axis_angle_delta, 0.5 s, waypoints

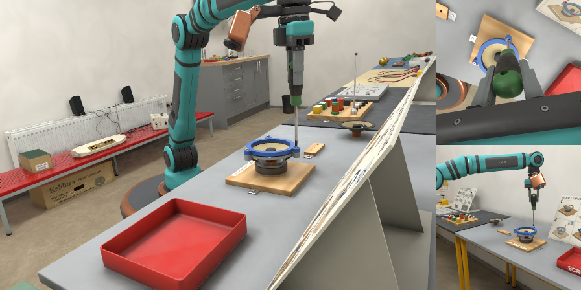R 850 -77 258, 0 0 -100, 87 -50 0, 32. Camera 1368 -647 346, -80 53 -30, 57 82 -8

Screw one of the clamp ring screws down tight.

position: 0.1 0.0 0.6; rotation: 0.00 0.01 1.00 45.8; gripper: 2.2
